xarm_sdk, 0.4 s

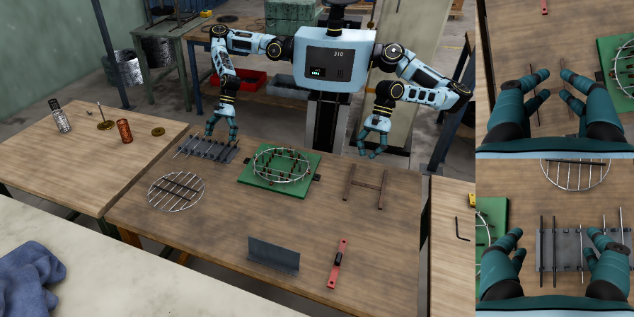R 463 -365 107, 56 -3 -83, -5 -100 0, 94, tips 19 -55 132, 19 55 132, -19 56 132, -19 -56 132. L 491 213 165, 51 -12 -85, -22 -98 0, 14, tips 19 15 131, 19 -15 131, -19 -15 131, -19 15 131. Base. Camera 1482 167 871, -72 -32 -61, -37 93 -6
right.set_servo_cartesian([462.6, -365.5, 106.6, 179.8, -33.9, -3.0])
right.set_gripper_position(718)
right.move_thumb(18.6, -55.2, 131.6)
right.move_index(18.6, 55.3, 131.5)
right.move_middle(-18.6, 56.3, 131.9)
right.move_ring(-18.6, -56.2, 131.7)
left.set_servo_cartesian([491.4, 213.1, 165.1, 179.9, -31.7, -12.6])
left.set_gripper_position(109)
left.move_thumb(18.6, 15.2, 130.7)
left.move_index(18.6, -15.3, 131.1)
left.move_middle(-18.6, -15.2, 131.3)
left.move_ring(-18.6, 15.2, 131.0)
base.move(0.0, 0.0, 0.0)

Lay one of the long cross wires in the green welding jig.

right.set_servo_cartesian([461.6, -374.0, 135.0, 179.6, -29.0, -2.9])
right.set_gripper_position(459)
right.move_thumb(18.6, -36.2, 119.4)
right.move_index(18.6, 35.9, 118.7)
right.move_middle(-18.6, 40.0, 123.2)
right.move_ring(-18.6, -38.2, 121.0)
left.set_servo_cartesian([491.3, 213.4, 165.1, 179.9, -31.7, -12.6])
left.set_gripper_position(106)
left.move_thumb(18.6, 15.6, 130.7)
left.move_index(18.6, -15.0, 131.0)
left.move_middle(-18.6, -15.1, 131.4)
left.move_ring(-18.6, 14.6, 130.9)
base.move(0.0, 0.1, 0.0)
